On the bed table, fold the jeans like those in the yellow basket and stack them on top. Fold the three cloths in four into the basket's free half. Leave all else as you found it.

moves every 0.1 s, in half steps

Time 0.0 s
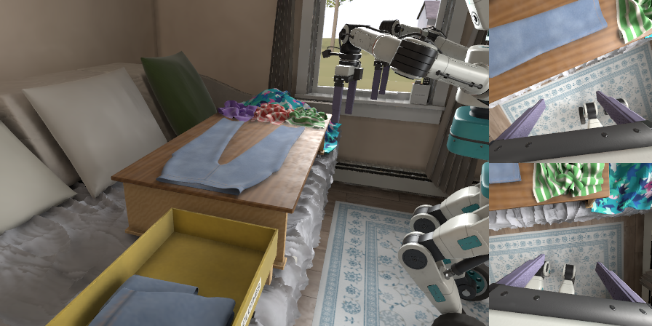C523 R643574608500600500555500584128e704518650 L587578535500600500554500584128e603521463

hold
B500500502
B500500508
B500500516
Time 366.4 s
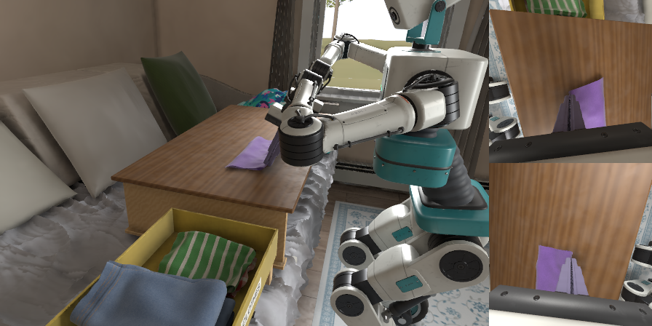C523 R541603549463592512588538471002e600524606 L522603489464592513412461529002e531556408

R528516491503500505500 L526518491501500504500e517566505
R515508495 L515510495
hold
hold
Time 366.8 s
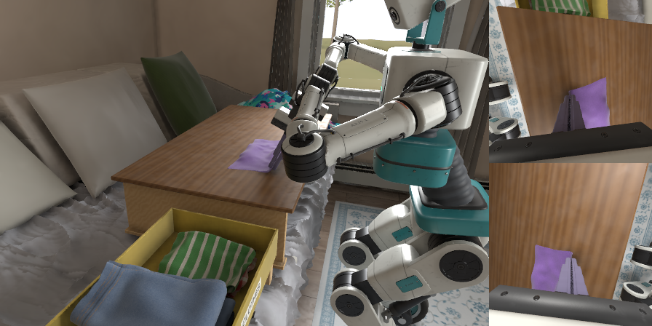C523 R544605548462592513587540471002e599525606 L525605488462592513413460529002e533564409

hold
R494500501500500500510 L493498503500500502510
R489500504500500502515 L489498504500498502515
R489498504 L489498502
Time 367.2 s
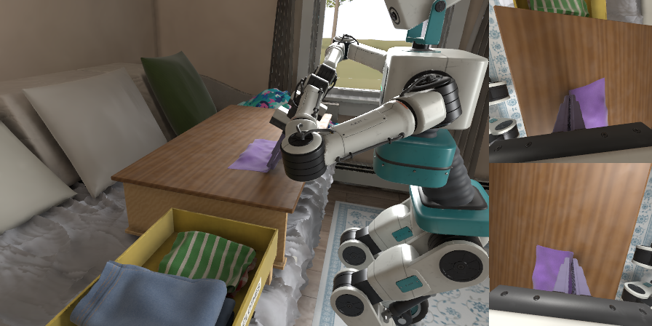C523 R543605548461591512587541471017e599525606 L523605488462591513413460528002e533564409

R491496502500500500519 L491496502500500502524
R494494501 L494494501
R498492500500500500503 L498492502500500500509
R500490500498500498500 L500488500499498496500
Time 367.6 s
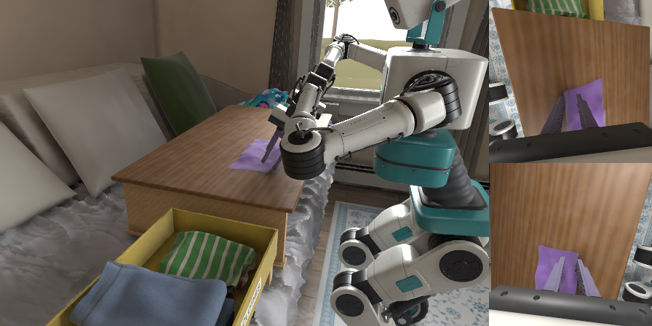C523 R542603549462592512587540471029e599524606 L522603489461591512413459528029e533563410

R502486498497500493503 L504484499497500493503
R507478497498500491500 L509480498498500491500
R511472496498498491503 L511474496498500491500
R515470497498500491500 L513468496498500491500
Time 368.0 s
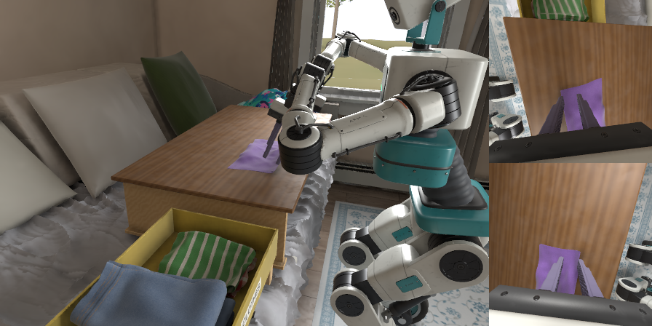C523 R543598548467594510589534471035e600522606 L524598488467594511411466529032e532561412

R517470497498500491500 L515468497497500493500e490472508
R511480496 L511480496497500495500e492474500
L505494497498500498503
hold
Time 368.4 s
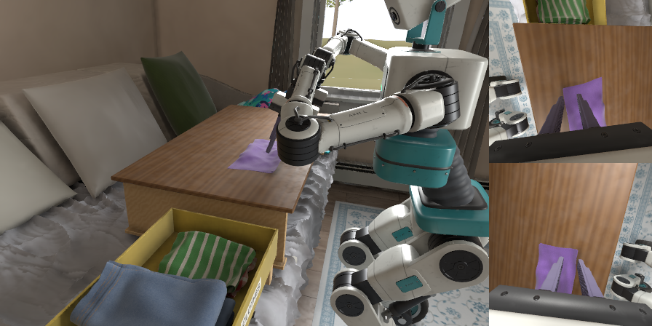C523 R545594547470595509590531471035e602520606 L526594487470595509410469529032e530557413

hold
hold
hold
hold
R507490520500500498503 L496496509498514500500e498486502
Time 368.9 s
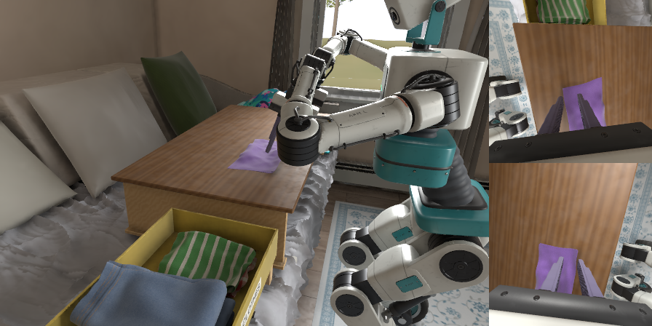C523 R546594548470595509591531471035e601520606 L526594488470595510410469531035e530557413

R513482537499500496505 L494490519494528497505e493466505
R519480542499500496500 L494488523493534497500e491458502
R519480540499500496507 L494492523493534497500e493462507
R519478538499500496500 L494494521493534497500e494474509
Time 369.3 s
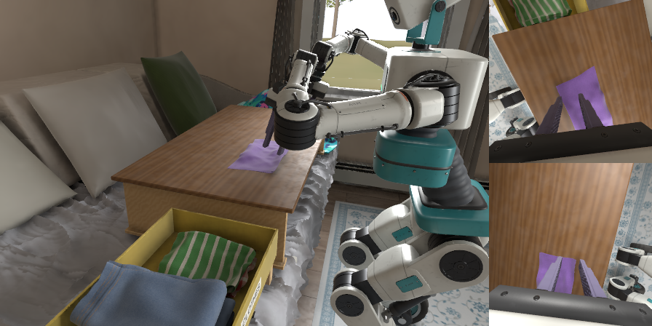C523 R549590557473596508591528470042e610520611 L524592493475596511420473554040e529549414

R521480539499500494503 L496494522495534495505
R524482537499502494500 L496494524495534495500
R522482537499502496500 L495494526494534497500
R522482535499500496500 L496498524493532497500
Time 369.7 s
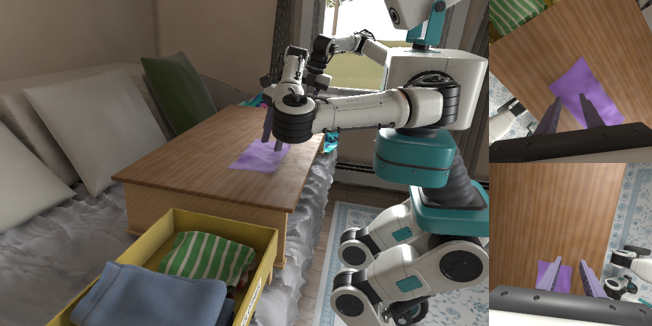C523 R554585565477597507592524470045e620521615 L523591498482598512437479574045e528547417

R524482535499500494505 L496500524493532497505
R524482535 L496498524494534497500
R524484533499500496500e537500509 L495498526494534497500
R523484531499500496500 L495500528494532497500
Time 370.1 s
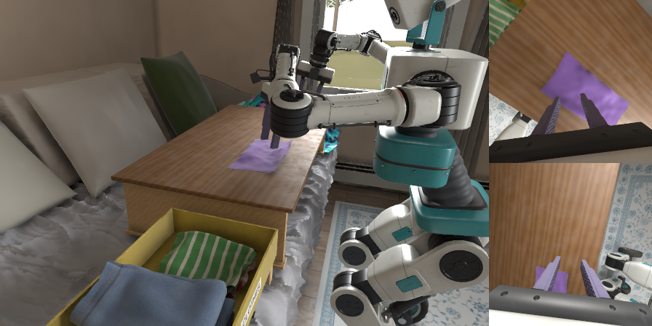C523 R560582573480598506593521470050e628522618 L522591503488599511457485589050e527546423

R525484531501500496503 L497502528494532497500
R527484529501500496500 L497504526494534497500
R527484528 L495506526492534499500
R529486528499500496500 L495508528492532499500
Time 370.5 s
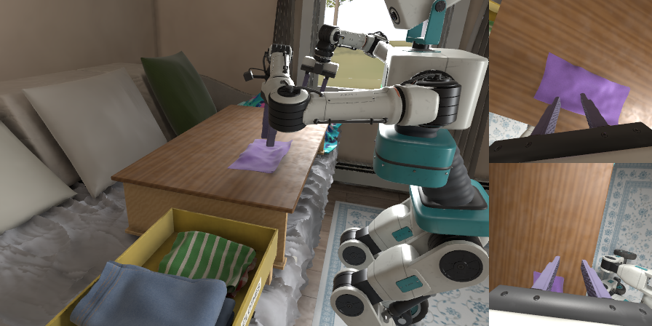C523 R566578579482598506593519470053e636523620 L521592509492599508481491598050e526545430

R531486528499500496503 L496510530494532497500
R532484524 L498512530494534497500
R532486522501502496500 L499514528494534497500
R534486523 L496514530494534497500
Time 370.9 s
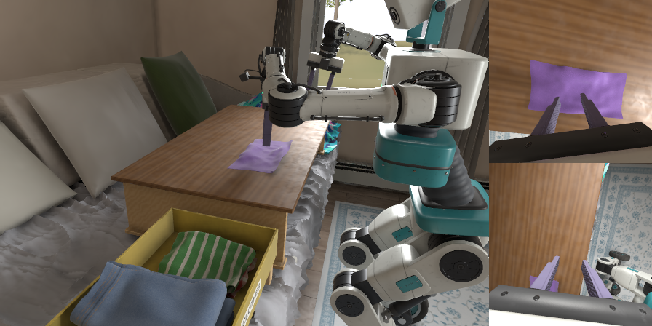C523 R573575585485599505594516469056e644526621 L521595516497600505507496600050e527545439

R534486523499500496504 L496516530493532497500
R537486521 L498516530493532497500
R535488519499500496500 L499516528494532499500
R520494512 L499510518498520500500
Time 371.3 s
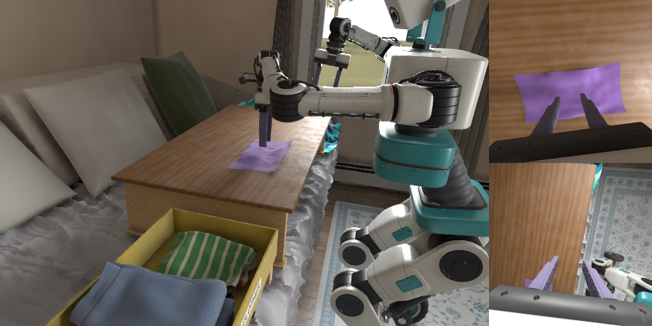C523 R580572589487599504594514469060e651529621 L520598522500600500530500595050e528545448

R506498503 L499504506
hold
R500500500
L500502500
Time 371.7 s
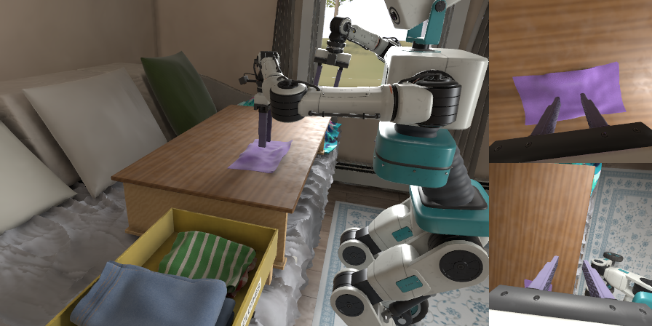C523 R581572589487599504594514469060e651529621 L520598522500600500531500595050e529545449

L500516500
L500532500e500512498
L500540500e500514498
L500536500e500514498
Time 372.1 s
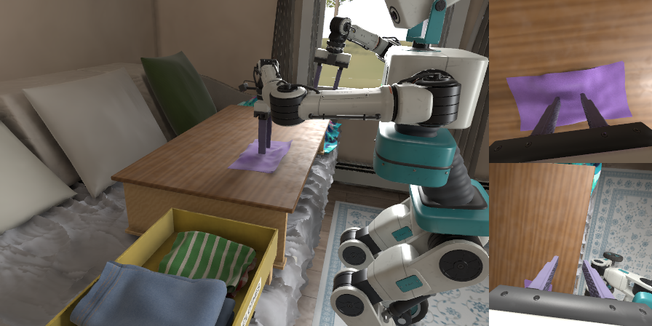C523 R581572589487599504594513469060e651529621 L520605522500600500531500595050e529548449

L500522500
hold
hold
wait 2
L500504500
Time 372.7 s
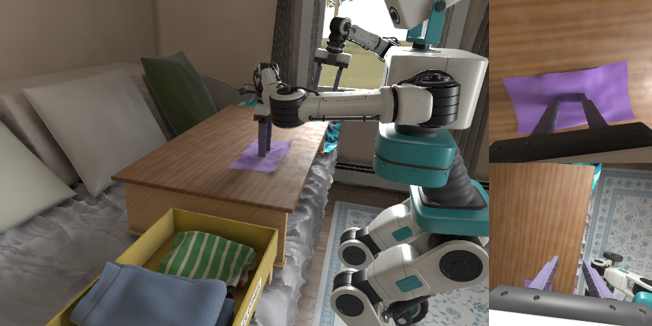C523 R581572589487599504594513469060e651529621 L520607522500600500531500595050e529549448

L500508500
L500508500
L500510500
hold
L500510500500500500494
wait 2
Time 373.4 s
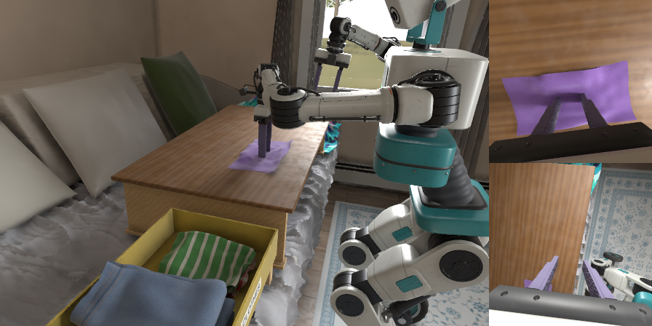C523 R581572589487599504594514469060e651529621 L520607522500600500531500595050e529549448

hold
L500508500
hold
L500510500500500500495
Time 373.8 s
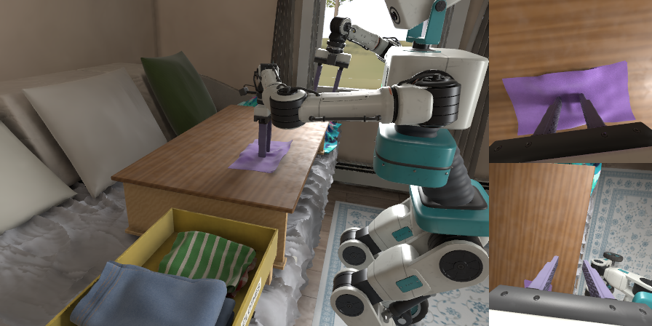C523 R581572589487599504594513469060e651529621 L520607522500600500531500595040e529549448

hold
L500508500498500500494
hold
L500510498500500500495
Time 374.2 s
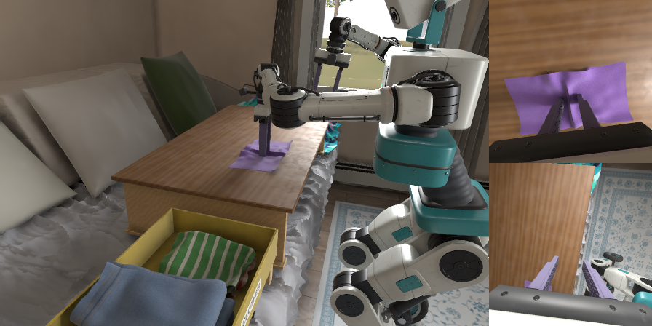C523 R581572589487599504594513469060e651529621 L520607523500600500531500595030e529549449

hold
L498510498500500500494
hold
L500510498498500500495
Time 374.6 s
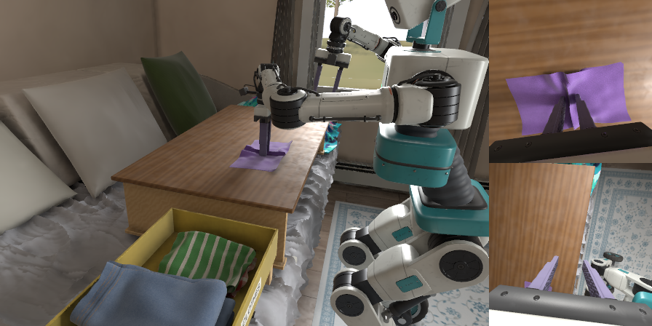C523 R581572589487599504594514469060e651529621 L520607522500600500531500595020e529549448

hold
L500510500500500500494
hold
L500510498500500500492
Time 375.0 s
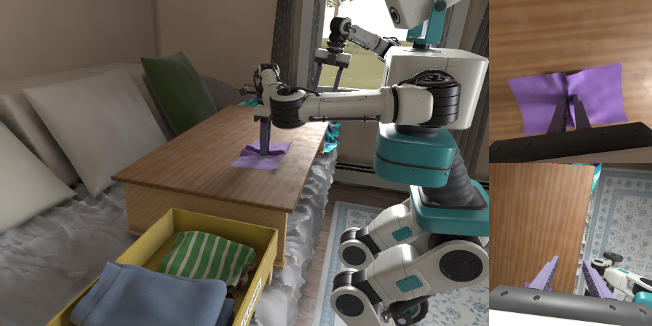C523 R581572589487599504594514469060e651529621 L520607522499600501531500595007e529549448

L500510498498500500492
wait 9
L500512500
hold
L500510498
hold
hold
hold
hold
L500512500
hold
L500510498
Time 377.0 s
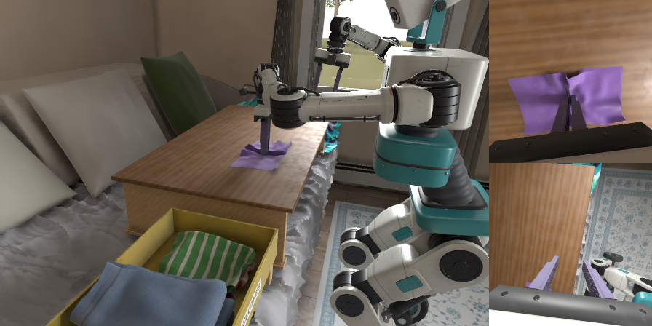C523 R581572589487599504594514469060e651529621 L520607522500600500531500595006e529549448

hold
hold
hold
hold
hold
L500512500
hold
hold
L500510498
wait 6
L500512500
hold
L500510498
hold
hold
hold
hold
hold
L500512500
hold
L500510498
hold
hold
hold
hold
hold
L500512500
hold
hold
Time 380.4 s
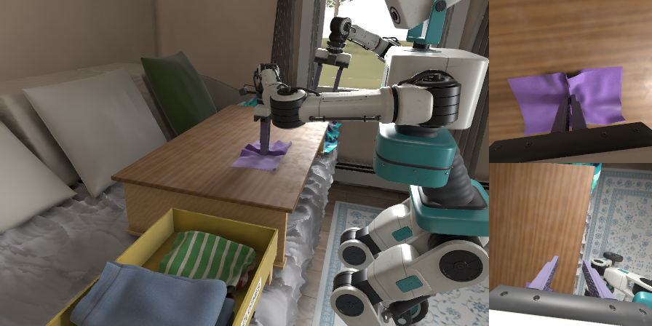C523 R581572589487599504594513469060e651529621 L520607522500600500531500595006e529549448

L500510498
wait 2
L500500500
L500490498
L500478500
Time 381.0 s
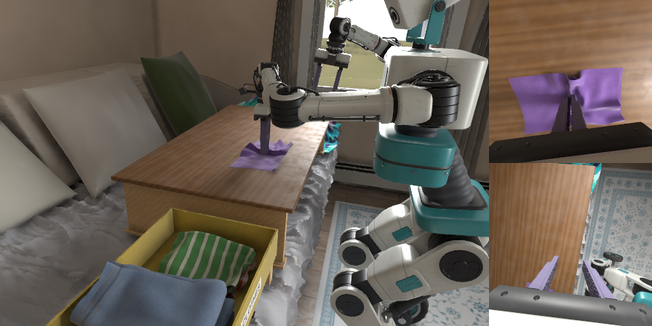C523 R581572589487599504594513469060e651529621 L520606522500600500531500595005e529549448

L500468500
L500462500
L500460500
L500456500
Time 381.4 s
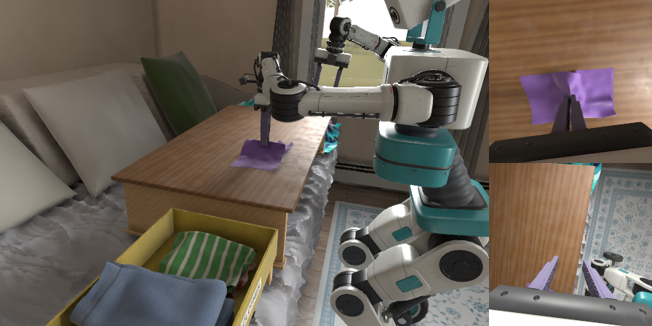C523 R581572589487599504594513469060e651529621 L520598522500600500531500595005e529545449

L500452498500502498500
Re500502500 L498444498500504498500e498452498
L499440496500504500500e500438498
Re502496498 L499432496e503436496
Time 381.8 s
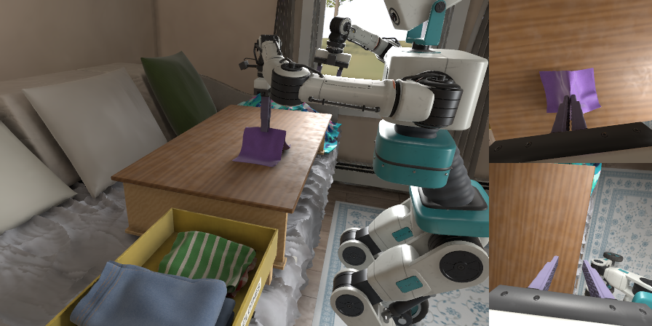C523 R581572589487599504594513469060e651530621 L520585522500600500533500594005e529536449

L499428496500502500500e506440499
L499422496500504500500e510434500
L499426496500504500500e514432501
L499454496e510456500
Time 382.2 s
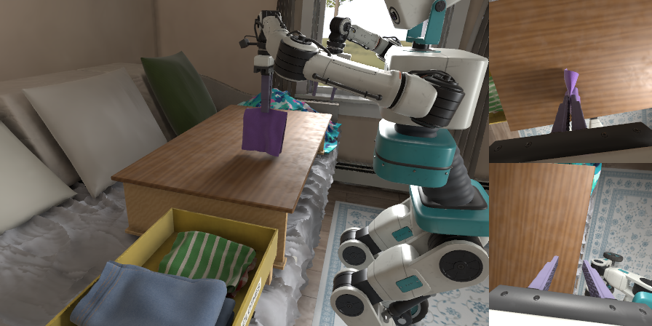C523 R581572589487599504594513469060e652529621 L520568521500600500535500594005e531521449

L500486498
hold
hold
hold
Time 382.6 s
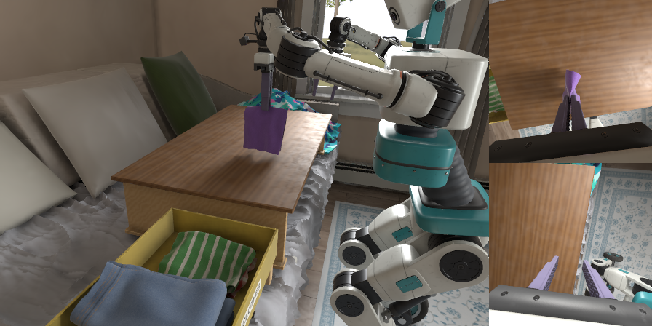C523 R581572589487599504594513469060e652529621 L520568521500600500535500594005e531519448

hold
hold
hold
hold
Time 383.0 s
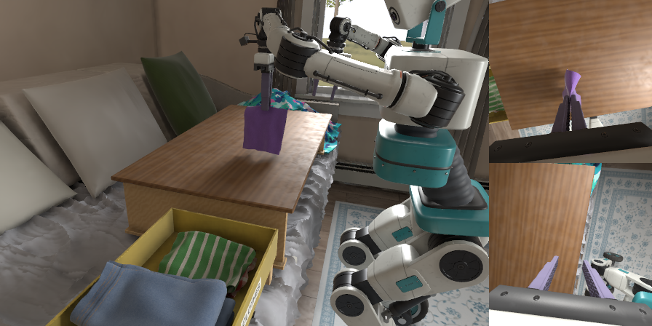C523 R581572589487599504594513469060e652529621 L520568521500600500535500594005e531519448

hold
hold
hold
hold
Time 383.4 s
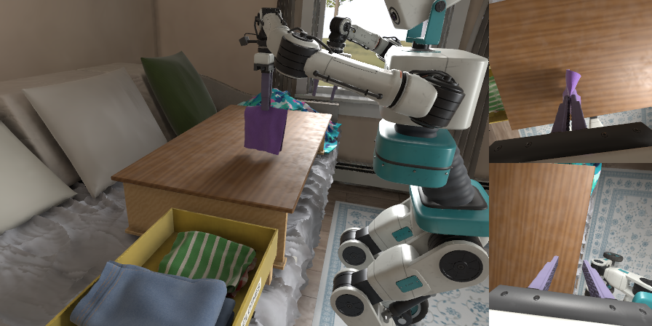C523 R581572589487599504594513469060e652529621 L520568521500600500535500594005e531520448

hold
hold
hold
hold
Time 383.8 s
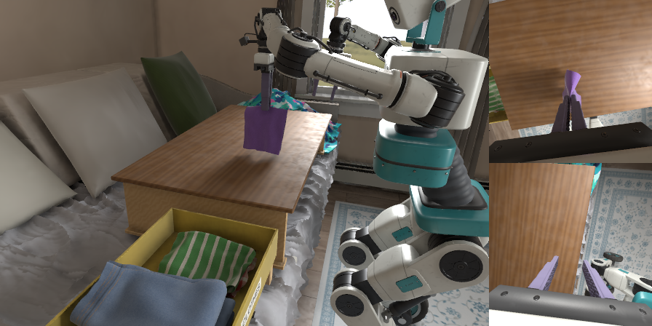C523 R581572589487599504594513469060e652529621 L520568521500600500535500594005e531520448

hold
hold
hold
hold
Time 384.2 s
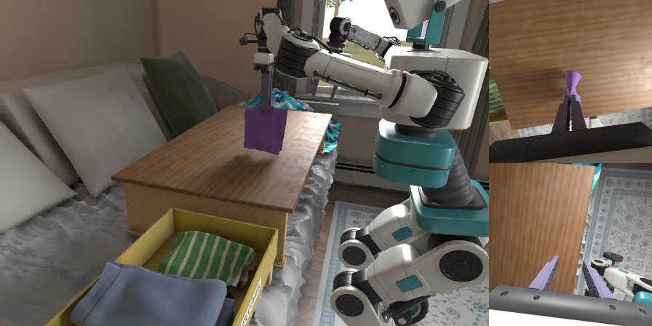C523 R581572589487599504594513469060e652529621 L520568521500600500535500594005e531520448

hold
hold
hold
hold
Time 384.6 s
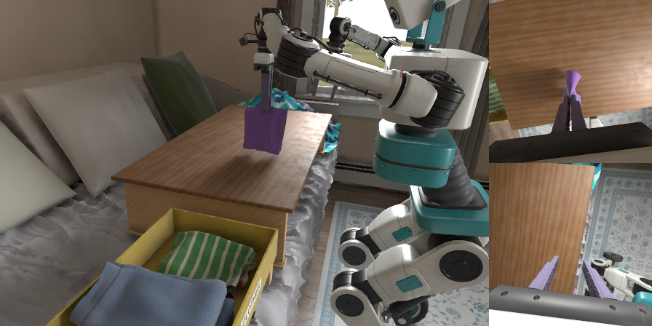C523 R581572589487599504594513469060e652529621 L520568521500600500535500594005e531520448

hold
hold
hold
hold
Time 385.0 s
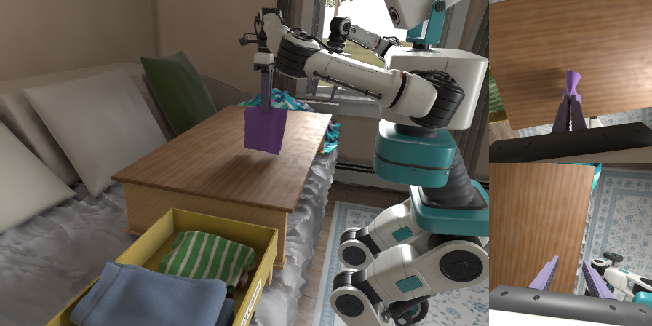C523 R581572589487599504594513469060e652529621 L520568521500600500535500594005e531520448

L486496479500512500500
L473494458500522500500
L469494449500524500500e494488454
L471494450500524500500e498480455
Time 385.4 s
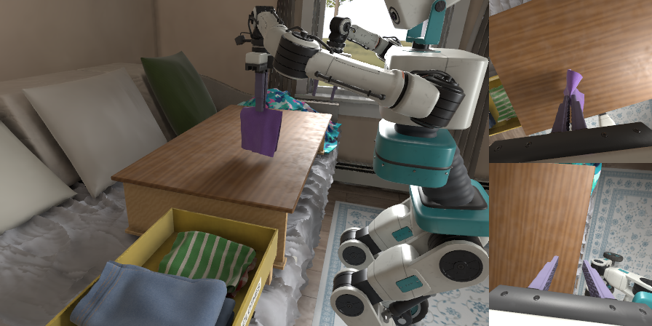C523 R581572589487599504594513469060e652529621 L514567512500600500549500587005e530519442

L471492450500524500500e498490457
L469494449498524500500
L469494449498524500500
L469494449500524500500
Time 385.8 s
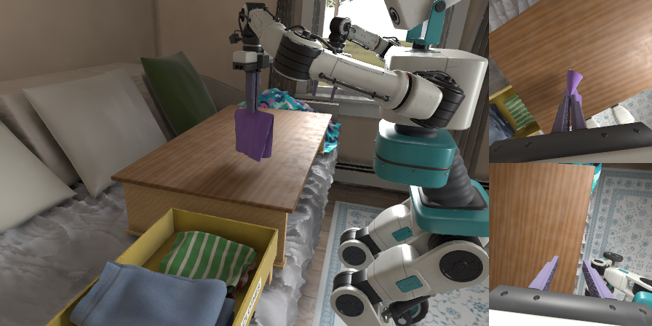C523 R581572589487599504594513469060e652529621 L508566501500600500565500576005e529518433

L469496447500524500500e499498459
L469496447498524500500e505486460
L469496449498524500500e507488463
L469496449500524500500e505498464
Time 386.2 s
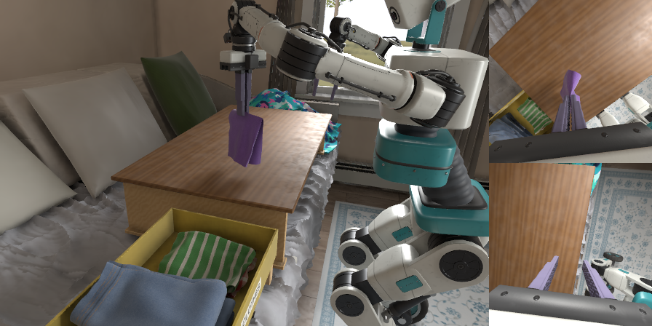C523 R581572589487599504594513469060e652529621 L501565489500600500578500563005e530517424

L467498447500524500500
L468498445498524502500
L467498447498524502495
L467500447500524500500
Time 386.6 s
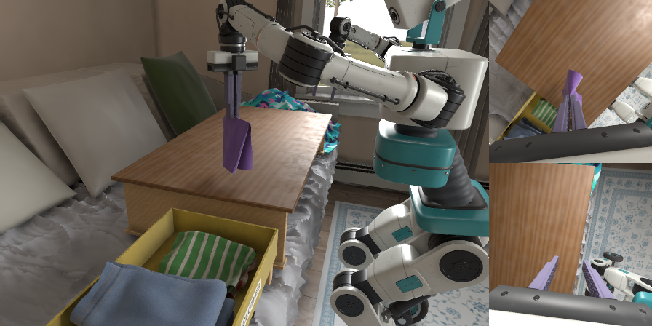C523 R581572589487599504594513469060e652529621 L493564477500600500588500547004e531518417

L466500443500524502500
L464500440499524504500
L463500438499526504500
L462502434499526504500e511502463
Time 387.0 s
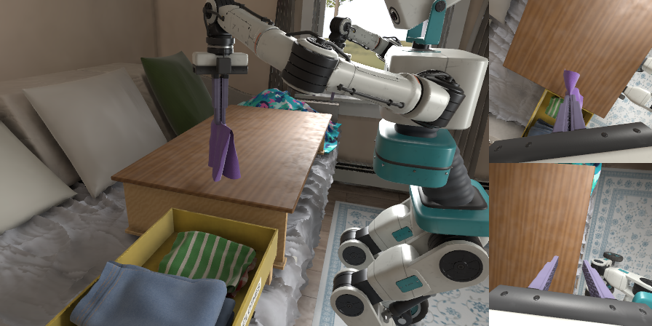C523 R581572589487599504594513469060e652529621 L485565464498600500596502529003e532520409

L460502429499524504500e511502465
L458500429499524506500e510504467
L458502429499524506500e510504469
L458502429499524506500
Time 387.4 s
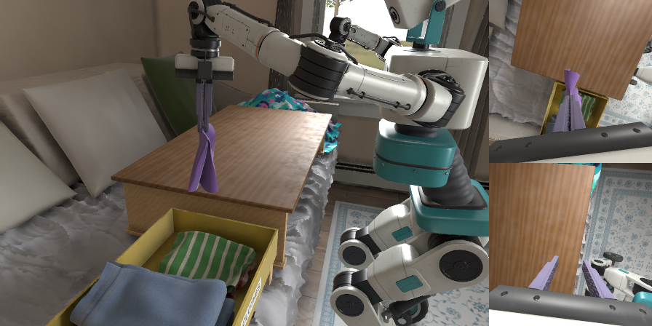C523 R581572589487599504594513469060e652529621 L476565448494600500599506511003e534521402

L460502431499526504500
L462504434499526504500
L462504440499524506500
L464502444499524506500
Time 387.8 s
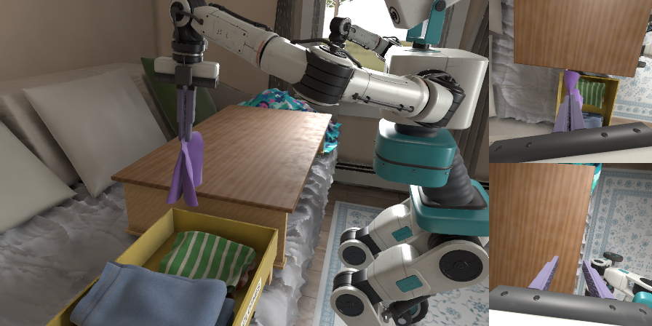C523 R581572589487599504594513469060e652528621 L468566434492600502599509492003e536523398

L468502451499526504500
L471504458499526504500
L475506469499524506500
L480506478499522506500
